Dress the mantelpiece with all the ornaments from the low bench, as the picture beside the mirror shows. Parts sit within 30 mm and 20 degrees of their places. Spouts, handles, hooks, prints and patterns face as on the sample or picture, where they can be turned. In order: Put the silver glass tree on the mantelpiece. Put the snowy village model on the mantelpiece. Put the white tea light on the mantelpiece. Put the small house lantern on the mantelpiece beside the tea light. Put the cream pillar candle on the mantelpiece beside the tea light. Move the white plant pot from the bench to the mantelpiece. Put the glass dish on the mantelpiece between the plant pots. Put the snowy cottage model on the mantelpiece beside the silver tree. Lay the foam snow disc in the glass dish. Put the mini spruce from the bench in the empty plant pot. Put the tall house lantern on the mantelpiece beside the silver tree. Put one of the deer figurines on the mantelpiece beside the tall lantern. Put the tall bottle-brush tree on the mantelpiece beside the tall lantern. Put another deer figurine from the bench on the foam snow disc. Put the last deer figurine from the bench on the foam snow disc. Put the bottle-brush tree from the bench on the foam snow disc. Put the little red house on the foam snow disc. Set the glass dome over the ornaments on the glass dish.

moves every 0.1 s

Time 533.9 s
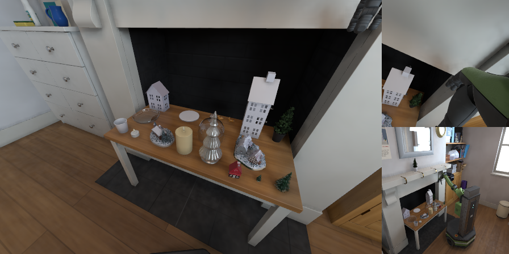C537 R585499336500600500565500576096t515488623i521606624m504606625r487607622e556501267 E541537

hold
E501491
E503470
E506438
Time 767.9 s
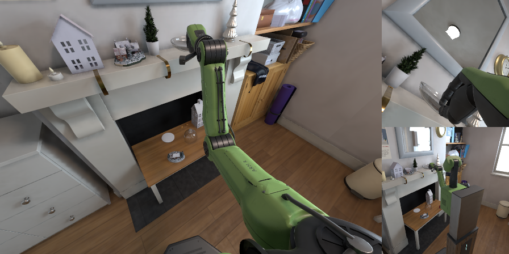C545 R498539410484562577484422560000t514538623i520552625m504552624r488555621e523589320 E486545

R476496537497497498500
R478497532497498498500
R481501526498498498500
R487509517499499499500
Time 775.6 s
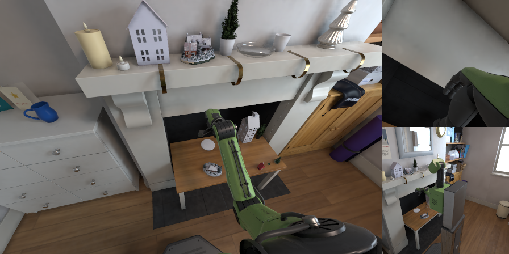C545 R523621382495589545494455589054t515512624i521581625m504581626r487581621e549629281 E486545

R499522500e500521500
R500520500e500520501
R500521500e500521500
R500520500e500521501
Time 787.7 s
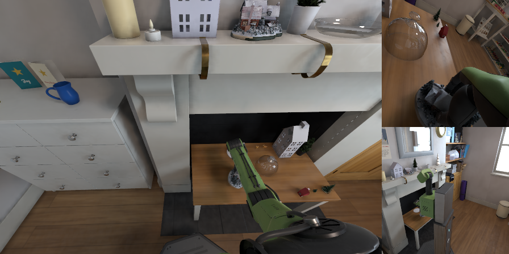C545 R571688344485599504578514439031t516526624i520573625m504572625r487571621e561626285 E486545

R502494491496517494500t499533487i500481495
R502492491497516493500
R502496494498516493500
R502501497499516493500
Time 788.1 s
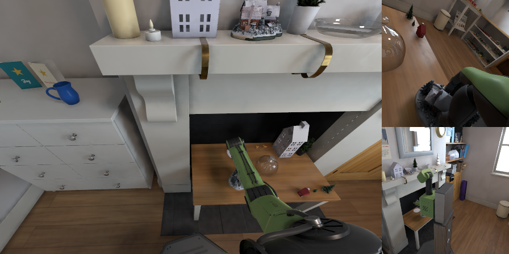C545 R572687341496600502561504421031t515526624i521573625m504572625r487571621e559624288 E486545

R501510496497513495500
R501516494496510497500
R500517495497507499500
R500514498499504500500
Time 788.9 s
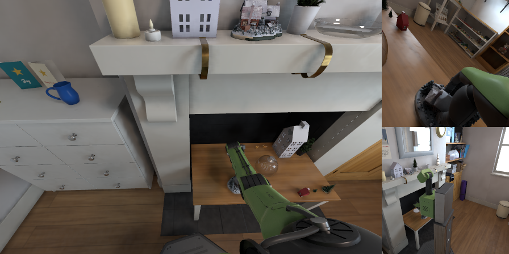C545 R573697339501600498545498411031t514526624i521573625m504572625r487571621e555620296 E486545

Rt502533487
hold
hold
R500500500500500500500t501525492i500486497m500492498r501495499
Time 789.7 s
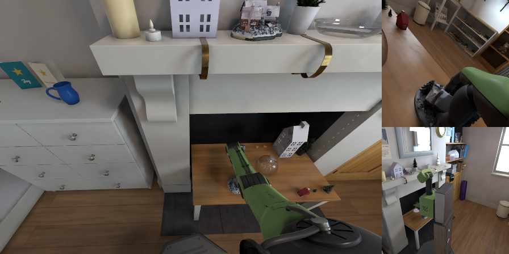C545 R573698339501600499545498410035t515524624i521575625m504574626r487573622e555620297 E486545

Rt500496500i500504500m500504500r500504500
Rt500490500i500507500m500506500r500506500
Ri500504500m500503500
Rt500494500i500500501
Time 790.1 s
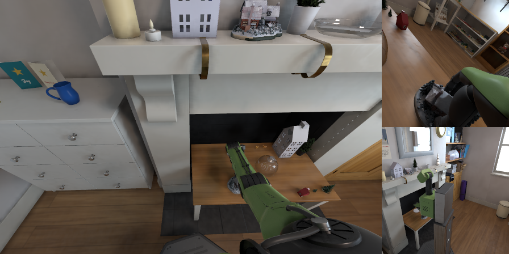C545 R573698339501600499545498410050t515516624i521581625m504580626r487579622e555620297 E486545

Rt500498500i500498500
R500499500
R500495500
R500489500500500499500
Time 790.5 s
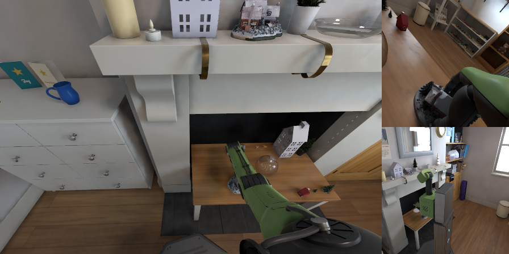C545 R573696339501600498545498411050t515514624i521579625m504580626r487580622e555620296 E486545

R500483501499500499500
R501478503498500499500
R501477507495502500500
R502479510492504502500
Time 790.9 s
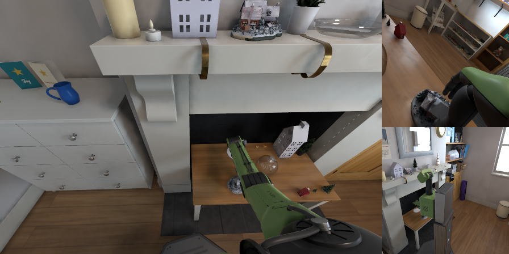C545 R574687341502600493543493410050t515514624i521579625m504580626r487580622e556619297 E486545

R506484509491503504500
R511490504492499506500
R519497502498493507500
R525501504503487506500
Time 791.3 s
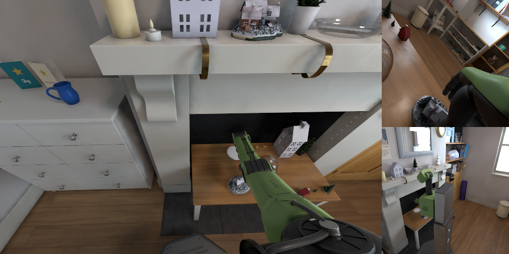C545 R580684343493599486549491413050t515514624i521579625m504580626r487580622e558611306 E486545

R524502501505484504500
R519500498506483502500t500498500i500502500m500502499r500502500
R516499495506482501500
R516497495506482500500m500502500
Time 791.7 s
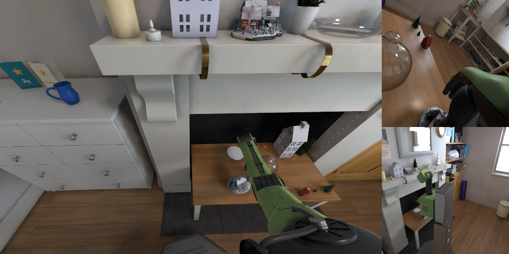C545 R588684342493599492570499429054t515512624i521581625m503581625r487582622e566618294 E486545

R516497494506483499500
R515497494505483499500
R514497493504482499500
R514496493504482498500
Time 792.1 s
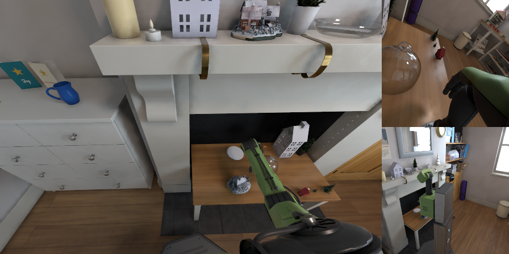C545 R595682340496600498587502450054t514512624i521581625m503582625r487582622e574623281 E486545

R513496492504483497500
R513496492504483497500
R512496493504482497500
R512496493503482497500
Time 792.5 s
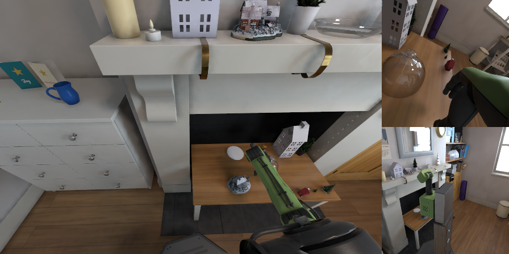C545 R601680337500600504597501476054t515512624i521581625m503582625r487582622e583623269 E486545

R512495493503483496500
R512495492503483496500
R512495492503483496500
R512495493503483496500
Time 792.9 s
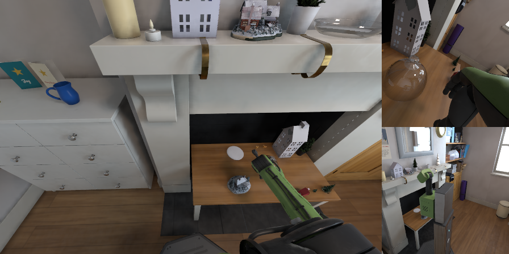C545 R606678333505599509600495502054t515512624i521581625m503582625r487582622e592619258 E486545

R512495493503483496500
R511495493502483496500
R508495494501486497500
R505496496501490498500
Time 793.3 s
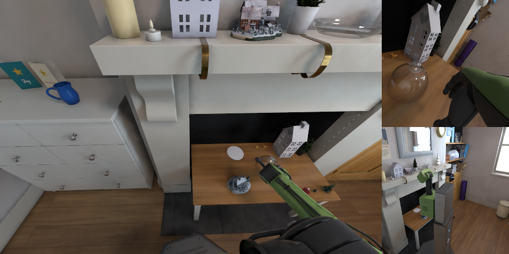C545 R611676331508599513596489524054t515512624i521581625m503582625r487582622e602612250 E486545

R503498498501494499500
hold
hold
hold
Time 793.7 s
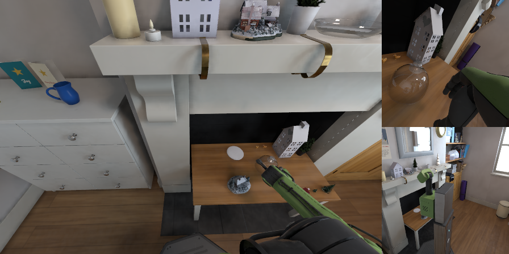C545 R611676331508599514595488528054t515512624i521581625m503582625r487582622e604610248 E486545

B498500503
B493500512
B485500525
B477499537
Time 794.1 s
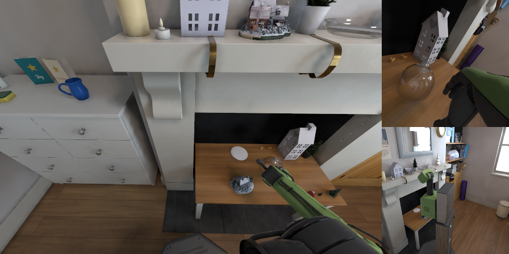C545 R611676330508599514595488528054t515512624i521581625m503582625r487582622e604610247 E486545

R499499499 B470499547
B465499554
R499500500 B461498562
B458498570
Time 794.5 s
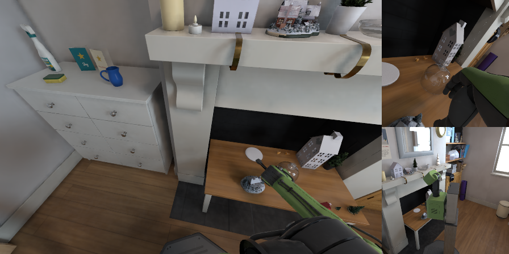C545 R611676331508599514595489528054t515512624i521581625m503582625r487582622e604610248 E486545

B457498572
R500500500 B458498572
B460498570
B463498565
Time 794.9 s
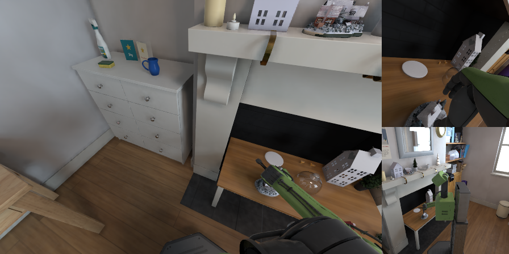C545 R611676331508599514595488527054t515512624i521581625m503582625r487582622e604610248 E486545

B467498557
R500500500 B474499545
B481499533
R501501500 B488499521
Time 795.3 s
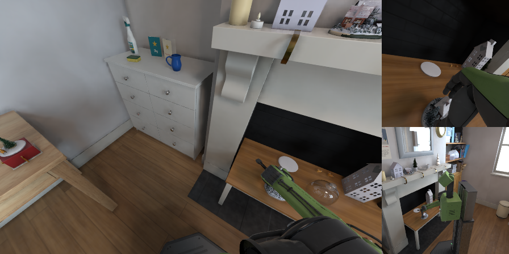C545 R611676331508599514595488527054t515512624i521581625m503582625r487582622e603610249 E486545

hold
R501500499
R500500500
hold
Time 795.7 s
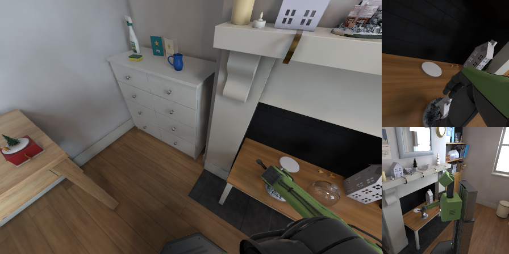C545 R611676330508599514595488528054t515512624i521581625m503582625r487582622e604610248 E486545

hold
hold
hold
hold
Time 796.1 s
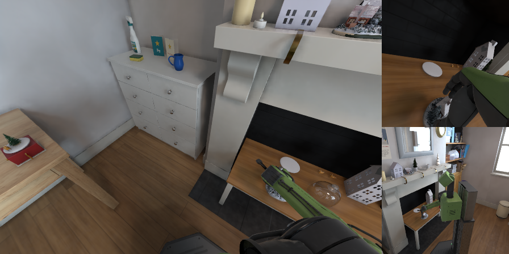C545 R611676331508599514595488527054t515512624i521581625m503582625r487582622e604610248 E486545

hold
R500500500500499500500
R502500500500496499500
R505500499500492499500
R507501498499488498500
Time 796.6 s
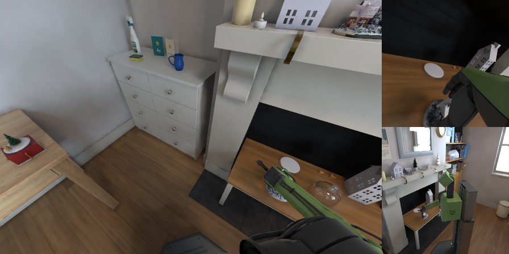C545 R612676331508599514593487533054t515512624i521581625m503582625r487582622e606608247 E486545

R508502498499485498500
R509502499499483498500
R509502499498483498500
R509502498498483498500
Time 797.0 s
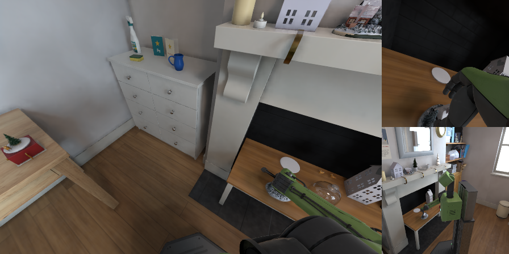C545 R616677330508599514582485555054t515512624i521581625m503582625r487582622e611600245 E486545

R509501498498483499500
R509501498498483499500
R509502498497483499500
R508502498497483500500
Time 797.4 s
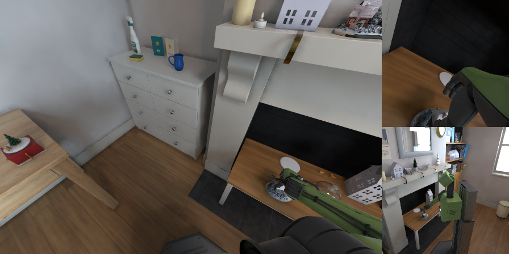C545 R620678329506599512564486575054t515512624i521581625m503582625r487582622e617590246 E486545

R508501498497483500500
R509501498497483500500
R509502498497483500500
R509504497498483500500
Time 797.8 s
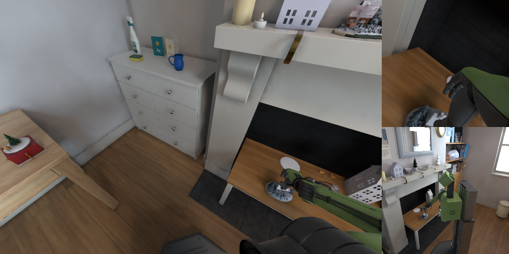C545 R624678328503600509542490590054t515512624i521581625m503582625r487582622e620582248 E486545

R508506497499484500500
R507507497500487499500
R505507498501490499500
R502504499501494500500
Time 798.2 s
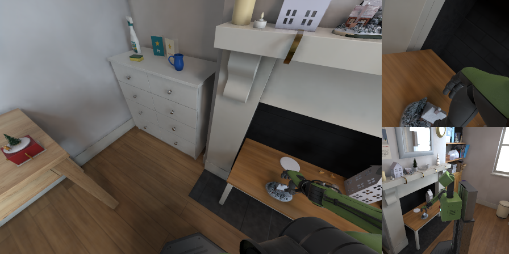C545 R627681327502600509523490597054t515512624i521581625m503582625r487582622e620584247 E486545

hold
hold
R500500500
R500501500
R500509499502498500500
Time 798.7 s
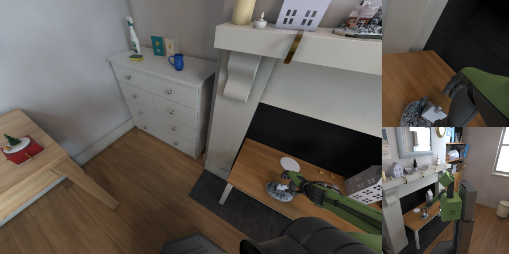C545 R627682327502600510521490597054t515512624i521581625m503582625r487582622e619584247 E486545

R500518499504496499500
R500525499505497499500
R500527501506499499500
R500522502504500499500
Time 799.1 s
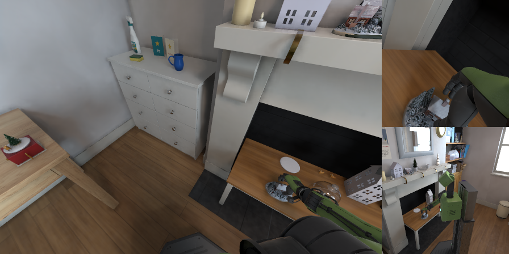C545 R627692327503598517517483597054t515512624i521581625m503582625r487582622e612598243 E486545

R500516502503501498500
R500512502
R500510501
R500505500501500500500
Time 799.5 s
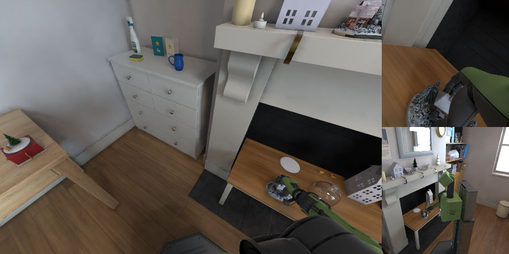C545 R627697328504598520518480596054t514512624i521581625m503582625r487582622e608605244 E486545

hold
Rt501506500i500495500m501495500r500495500
hold
Ri500495500m500495500r500495500
